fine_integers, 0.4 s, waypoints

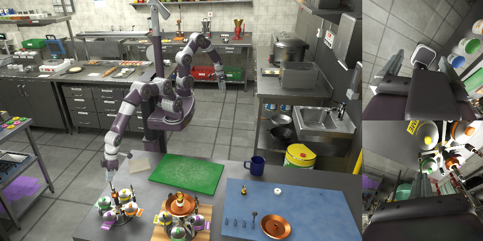R -161 -661 173, -20 -20 -96, 66 -75 2, 5. L 317 387 234, 19 -11 -98, 32 -93 16, 94. Base. Camera 444 -1517 1041, -21 84 -50, 97 22 -5
-16065,-66099,17337,28056,10615,-3947,484,31680,38712,23390,29500,5152,2499,9400,0,0,0

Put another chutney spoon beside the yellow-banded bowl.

-16062,-66151,14744,28031,10603,-3951,0,31685,38687,23394,29510,5152,2499,9400,-19,4,0
